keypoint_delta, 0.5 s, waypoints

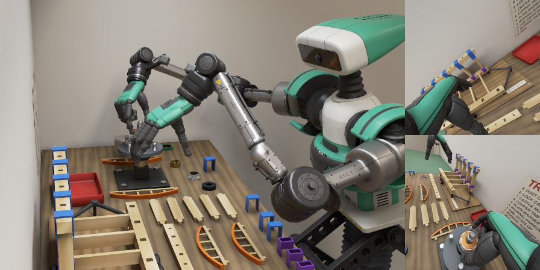R -172 513 1650, 28 94 -21, -56 -2 -83, 42, tips 15 8 125, 15 85 126, 7 44 74, -10 40 66, -21 39 60. L -81 446 1238, 0 100 0, 97 0 25, 96, tips 15 12 123, 21 -106 124, 4 -106 125, -13 -107 122, -28 -104 102. Base. Camera 1541, 1 31 95, 100 -2 0

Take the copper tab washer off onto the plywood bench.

R500503501498500495502500503t500502500i500499500m500500500r500500500l500500500 L500500500499500500499500500 B500500500
